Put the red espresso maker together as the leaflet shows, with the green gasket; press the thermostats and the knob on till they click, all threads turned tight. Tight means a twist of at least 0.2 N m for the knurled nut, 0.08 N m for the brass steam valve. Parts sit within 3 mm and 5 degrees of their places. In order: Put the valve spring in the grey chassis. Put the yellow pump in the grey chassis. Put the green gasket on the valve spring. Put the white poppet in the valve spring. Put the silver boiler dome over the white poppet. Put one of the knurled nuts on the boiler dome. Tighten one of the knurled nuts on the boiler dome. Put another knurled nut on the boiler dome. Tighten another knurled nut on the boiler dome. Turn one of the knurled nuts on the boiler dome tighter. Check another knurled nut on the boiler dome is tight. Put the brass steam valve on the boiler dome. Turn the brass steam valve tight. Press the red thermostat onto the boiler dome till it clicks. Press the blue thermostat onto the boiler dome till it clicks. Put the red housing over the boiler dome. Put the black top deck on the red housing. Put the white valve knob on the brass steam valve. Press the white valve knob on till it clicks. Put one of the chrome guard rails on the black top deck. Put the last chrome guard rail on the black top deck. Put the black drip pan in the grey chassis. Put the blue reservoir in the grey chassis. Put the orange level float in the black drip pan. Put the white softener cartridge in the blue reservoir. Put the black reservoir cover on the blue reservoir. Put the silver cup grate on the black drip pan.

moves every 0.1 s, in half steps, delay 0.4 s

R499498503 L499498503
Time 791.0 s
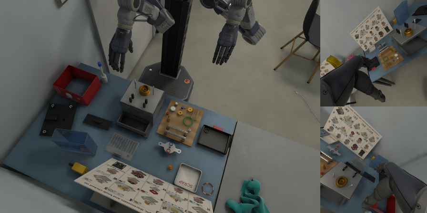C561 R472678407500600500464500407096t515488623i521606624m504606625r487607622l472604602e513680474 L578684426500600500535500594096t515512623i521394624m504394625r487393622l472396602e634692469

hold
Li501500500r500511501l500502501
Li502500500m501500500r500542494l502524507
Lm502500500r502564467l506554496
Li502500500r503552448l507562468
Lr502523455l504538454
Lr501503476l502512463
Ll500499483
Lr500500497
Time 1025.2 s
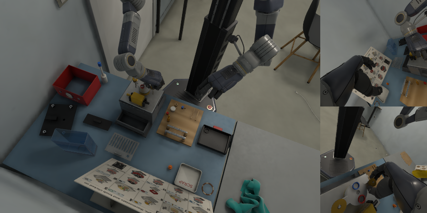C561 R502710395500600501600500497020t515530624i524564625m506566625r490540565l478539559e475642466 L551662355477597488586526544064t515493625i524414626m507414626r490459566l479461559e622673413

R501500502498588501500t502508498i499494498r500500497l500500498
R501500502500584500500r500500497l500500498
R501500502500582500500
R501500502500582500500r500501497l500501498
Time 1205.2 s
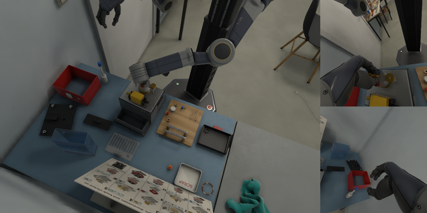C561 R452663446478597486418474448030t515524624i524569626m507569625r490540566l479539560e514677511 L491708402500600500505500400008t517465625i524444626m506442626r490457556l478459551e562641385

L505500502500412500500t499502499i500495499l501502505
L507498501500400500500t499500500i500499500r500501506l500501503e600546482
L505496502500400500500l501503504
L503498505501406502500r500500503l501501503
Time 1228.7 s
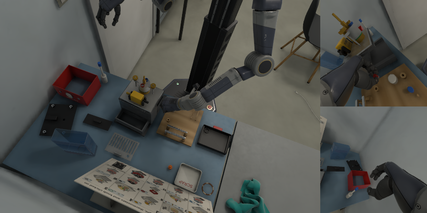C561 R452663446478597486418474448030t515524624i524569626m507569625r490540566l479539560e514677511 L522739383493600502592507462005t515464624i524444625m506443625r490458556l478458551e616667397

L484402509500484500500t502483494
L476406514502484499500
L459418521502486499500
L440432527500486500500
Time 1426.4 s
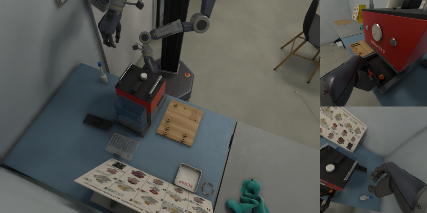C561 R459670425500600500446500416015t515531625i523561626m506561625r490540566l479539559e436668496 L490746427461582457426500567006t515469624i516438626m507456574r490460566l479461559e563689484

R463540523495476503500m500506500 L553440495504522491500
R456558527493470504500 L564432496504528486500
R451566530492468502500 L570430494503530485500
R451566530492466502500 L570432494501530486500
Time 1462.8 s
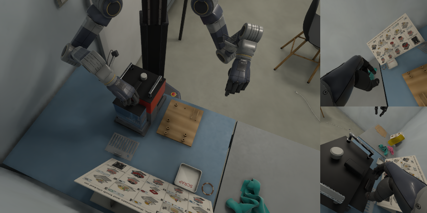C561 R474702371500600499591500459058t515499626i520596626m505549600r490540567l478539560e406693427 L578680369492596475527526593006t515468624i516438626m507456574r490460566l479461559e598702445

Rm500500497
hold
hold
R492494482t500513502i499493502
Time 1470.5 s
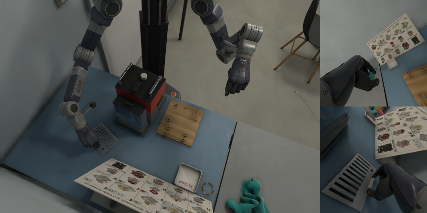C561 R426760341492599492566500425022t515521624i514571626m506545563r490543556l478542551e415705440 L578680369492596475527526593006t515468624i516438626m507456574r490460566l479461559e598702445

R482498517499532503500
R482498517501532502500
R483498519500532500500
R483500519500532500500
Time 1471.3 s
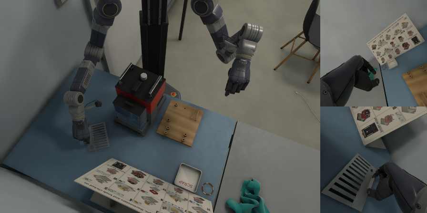C561 R416760349489599497519500402022t514521624i514571626m506545563r490543556l478542551e427712451 L578680369492596475527526593006t515468624i516438626m507456574r490460566l479461559e598702445

R488500519500534500500
R489498518501534502500
R489498518501534502500
R491498517500534500500
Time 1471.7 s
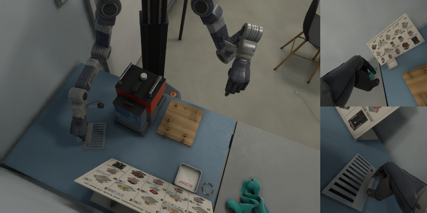C561 R413760352488599500497500400022t514521624i514571626m506545563r490543556l478542551e434715454 L578680369492596475527526593006t515468624i516438626m507456574r490460566l479461559e598702445

R493500516500534500500
R493500516500534500500
R494498517500532500500
R493498516500534500500
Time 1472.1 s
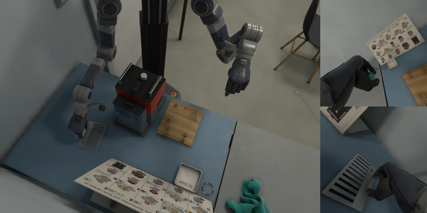C561 R411760356489599503470500404022t514521624i514571626m506545563r490543556l478542551e440716455 L578680369492596475527526593006t515468624i516438626m507456574r490460566l479461559e598702445

R495498515500534500500
R496498514500530500500
R497498511500524500500
R498500505501514502500
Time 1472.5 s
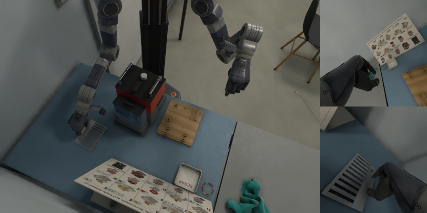C561 R409760359490599506447500415022t514521624i514571626m506545563r490543556l478542551e442716455 L578680369492596475527526593006t515468624i516438626m507456574r490460566l479461559e598702445

R499500503503506501500
R501500502
R499502503
hold
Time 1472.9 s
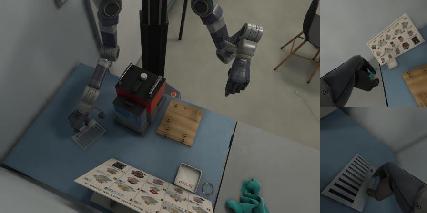C561 R409760362491599508430500429022t514521624i514571626m506545563r490543556l478542551e442716454 L578680369492596475527526593006t515468624i516438626m507456574r490460566l479461559e598702445

hold
Rt500509498i502490498
Rt500503500i501497500
Rt500499500i500501500
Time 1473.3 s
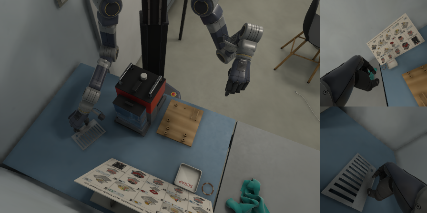C561 R409760362491599509429500429023t514520624i515572626m506545563r490543556l478542551e442716454 L578680369492596475527526593006t515468624i516438626m507456574r490460566l479461559e598702445

Rt500498500i499502500
Rt500497500i499503500
Rt500496500i500504500
Rt501494500i501507500m500499505r500498504l500498504
Rt501496500i501505500m500500506r500499503l500499503
Rt501498500m500500506r500498507l501498506
Rm500500506r500500504l501499503
R500498500m500499505r500500504l500500502
R500490500m500499504r500500502l500500502e491498500
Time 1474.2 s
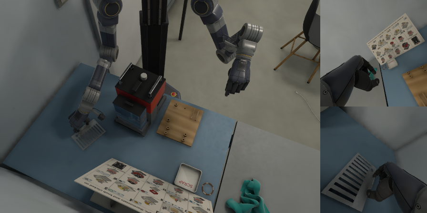C561 R409761362491599509429500429032t514515624i515578626m506544565r490542558l478541553e442716454 L578680369492596475527526593006t515468624i516438626m507456574r490460566l479461559e598702445

R499480503r500500502e491498500
R499472503e492498498
R499470503r500500502l500500502e491498496
R501474502r500499501
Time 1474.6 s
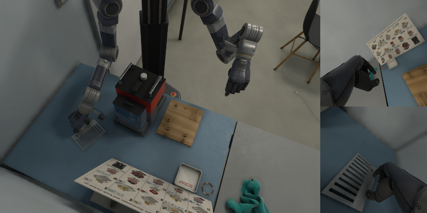C561 R409760362491599509429500429033t515514624i515580626m506544573r490541563l478540557e441716454 L578680369492596475527526593006t515468624i516438626m507456574r490460566l479461559e598702445

R500480500r500499501
hold
R499496503l501500500
hold
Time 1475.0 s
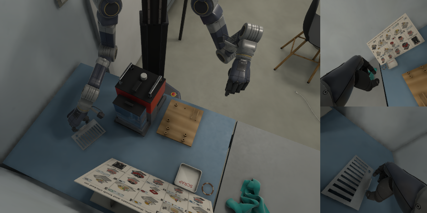C561 R409754362491599509429500429033t515514624i515580626m506543574r490541566l478539559e440716454 L578680369492596475527526593006t515468624i516438626m507456574r490460566l479461559e598702445

hold
hold
Rt500497500i501504500m500500504
Rt500490501i503512501m499505523
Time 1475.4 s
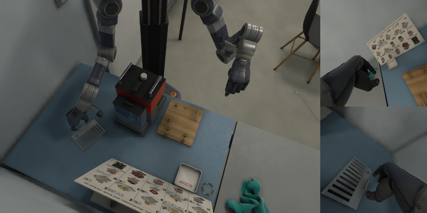C561 R409753362491599509429500429033t515514624i515580626m506543574r490540566l479539560e439716453 L578680369492596475527526593006t515468624i516438626m507456574r490460566l479461559e598702445

Rt500481500i505519500m499529544
Rt500478499i506518499m500554545
Rt500483497i506514497m501552527
Rt500491498m502538507
Ri502504499
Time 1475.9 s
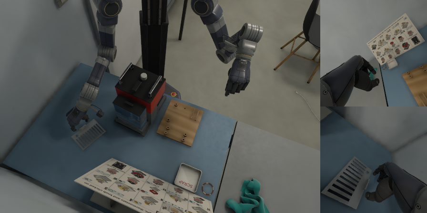C561 R409753362491599509429500429051t515504625i518592627m505548598r490540566l479539560e439716453 L578680369492596475527526593006t515468624i516438626m507456574r490460566l479461559e598702445

hold
hold
hold
R498472501t500509501i500496501m500495500
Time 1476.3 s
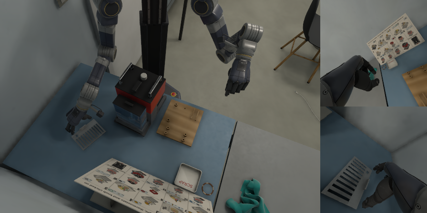C561 R409753362491599509429500429096t515488623i524606624m506604625r490540566l479539560e439716453 L578680369492596475527526593006t515468624i516438626m507456574r490460566l479461559e598702445

R499446503497496499500t500517501i500488501m500487500
R500454504494482501500t500516501i500487501m500487500
R500472504493470504500t500513500i500488500m500487500
R500480504491464505500t500514500i500489500m500487500
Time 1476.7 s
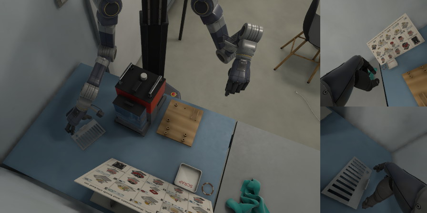C561 R409748362491599509430500429096t515492624i524603625m507603625r490540566l479539560e438716453 L578680369492596475527526593006t515468624i516438626m507456574r490460566l479461559e598702445

R500480504490464503500t500515500i500489500m500488500
R500480504489464501500t500514500i500488500m500488500
R499482503489464501500t500511500i500488500m500488500
R498482504489464501500t500509500i500488500m500488500
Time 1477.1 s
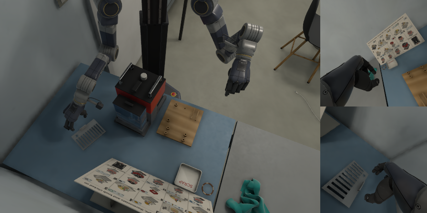C561 R409742362488599500448494415060t515511624i524587626m506585625r490540566l479539560e444716456 L578680369492596475527526593006t515468624i516438626m507456574r490460566l479461559e598702445

R498480505491464500500t500508500i500488500m500488500
R497480506490464499500t500499500i500497500m500499500
R496480505490464499500t501504499i500497499m500498499r500500499l500500499
R496482505490464499500t500502500i500496500m500497500r500500501l500499500
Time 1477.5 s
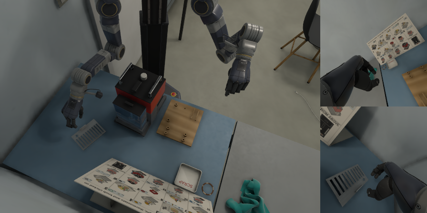C561 R409738362488599490470487405034t515524624i524574626m506572625r490540566l479539560e450717459 L578680369492596475527526593006t515468624i516438626m507456574r490460566l479461559e598702445

R497484506489464497500r500500501
R497494506491464496500t500503500i500496500r500500501l500500501
R496504505491464496500e460496502
R496512505493464495500t501507498i500497499m500497499r500500498l500501498
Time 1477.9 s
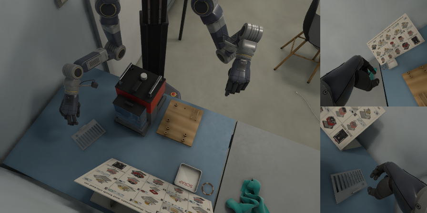C561 R408734362493598480497480402024t515528624i524567625m506567625r490540566l479539559e448717458 L578680369492596475527526593006t515468624i516438626m507456574r490460566l479461559e598702445

R496518505493464495500t500501500i500499500m500499500r500500499l500500499
R498520504492464493500t500503499i500498499m500498499r500500499
R498520504492464493500t500506499i499496499m500496499r500500497l500500497
R498518501492464493500t500499500i500500501m499500500r500500501l500500501
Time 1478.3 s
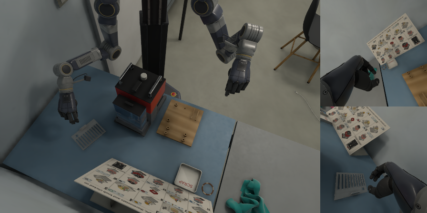C561 R408735363504596473527473408015t516533623i524562625m506563625r490540566l479539559e440716459 L578680369492596475527526593006t515468624i516438626m507456574r490460566l479461559e598702445

R498518501493464492500t500502500i500499500m500499500r499500500l501500500
R497518502493464492500t499494502i501503501m500502501r500500502l500500502
R497520502493466492500r500500501l500500501
R498532501496474493500l500500501
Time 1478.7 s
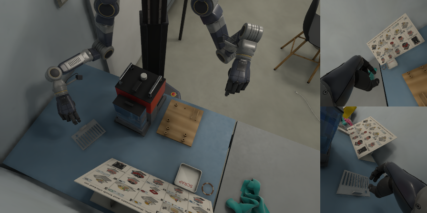C561 R408739363517594469549465420011t516535623i523561625m506561624r490540565l478539558e430714458 L578679369492596475527526593006t515468624i516438626m507456574r490460566l479461559e598702445

R498544501498482497500
R499540503499490498500
R501528502
R501514502
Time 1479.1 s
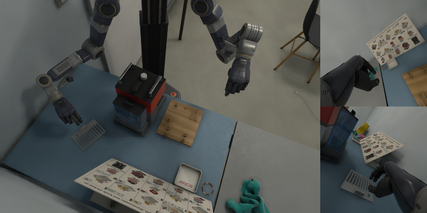C561 R408745363528592471563460434016t515531625i524563625m506562625r490540566l478539559e420710453 L578679369492596475527526593006t515468624i516438626m507456574r490460566l479461559e598702445

hold
hold
hold
hold
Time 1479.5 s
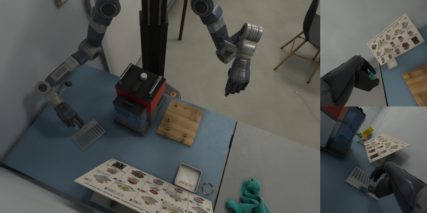C561 R408751363530591472566459437017t515531625i524563625m506562625r490540566l479539559e418709451 L578679369492596475527526593006t515468624i516438626m507456574r490460566l479461559e598702445

R503518501
R503536501501502502500
R501540502
R501534502
R501518502e493496499
hold
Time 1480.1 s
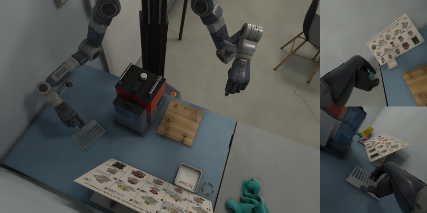C561 R408754363530591472566459437017t515531625i524563625m506562625r490540566l479539559e419709451 L578679369492596475527526593006t515468624i516438626m507456574r490460566l479461559e598702445

hold
R501498502
hold
hold
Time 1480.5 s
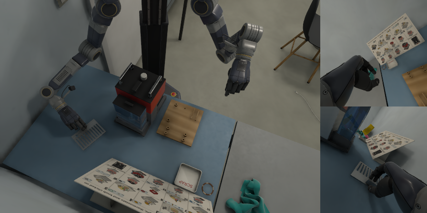C561 R408760363529592472565460436017t515531625i524563625m506562625r490540566l479539559e418708450 L578679369492596475527526593006t515468624i516438626m507456574r490460566l479461559e598702445

Rt500507500i500495500m500496501
hold
Rt500507500i500494500m500495500
Rt500506500i500494500m500494500
Rt500506500i500494500m500494500
Rt500504499i499498499m500499499
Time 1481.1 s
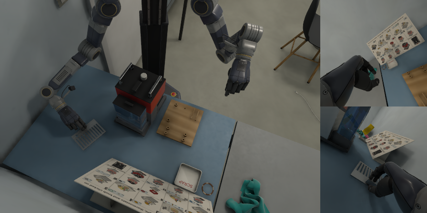C561 R408760363529592472565460436009t515535625i524559626m506560626r490540566l479539559e418708450 L578680369492596475527526593006t515468624i516438626m507456574r490460566l479461559e598702445

Rt501508497i498496498m500497497r500500499l500500499
Rt502514494i498494497m499495496r500500497l501500497
Rt502517493i498491497m499492496
Rr500500497
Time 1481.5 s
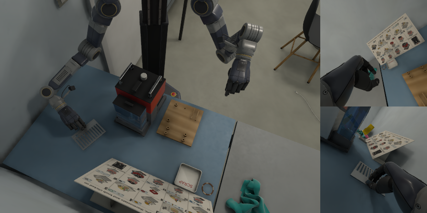C561 R408760363529592472565460436002t515539625i524556626m507556626r490540566l479539559e418708450 L578680369492596475527526593006t515468624i516438626m507456574r490460566l479461559e598702445

Rr500500497l501500498
Rl501500498
Rr500500497l500500498
Rr500500497l500500498
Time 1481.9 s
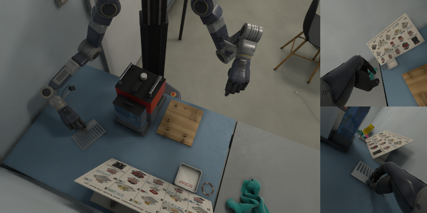C561 R408760363529592472565460436000t515541624i524556626m506556625r490540562l479539556e418708450 L578679369492596475527526593006t515468624i516438626m507456574r490460566l479461559e598702445

hold
R501486502r500501497l500501498
R501464502
R501442502500502500500
R501424502499508498500t502515494r499501499l500501499
R504416502499516498500
R506414503500524500500
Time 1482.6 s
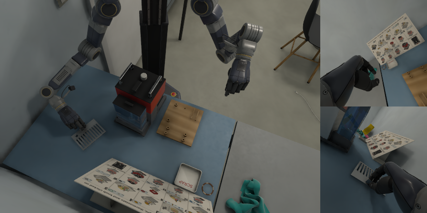C561 R408758363529592472565460436000t514541624i524556626m506556625r490540558l479540553e418709451 L578679369492596475527526593006t515468624i516438626m507456574r490460566l479461559e598702445

R510416501500530500500r500502499l500501499
R516418496499530498500e535514517
R527420491499530498500e535512512
R539426487499530498500e541512507
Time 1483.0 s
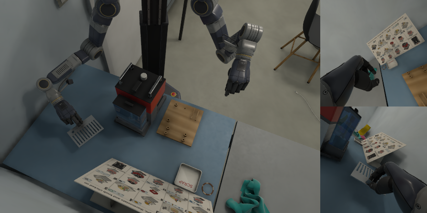C561 R408742362526592470559460430000t514541624i524555626m506556625r490541557l478541552e423711455 L578679369492596475527526593006t515468624i516438626m507456574r490460566l479461559e598702445

R540438486497528499500e536510503
R531452489498522501500e523508501
R518468495500514500500e512504498
R509486500499504498500
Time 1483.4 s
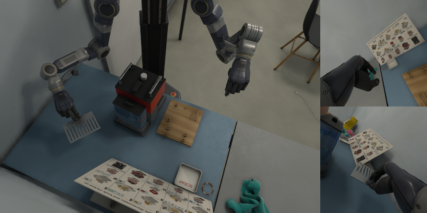C561 R414722360518591464539459417000t514541624i524555626m506556625r490543556l478542551e432714458 L578679369492596475527526593006t515468624i516438626m507456574r490460566l479461559e598702445

hold
hold
hold
B498502498
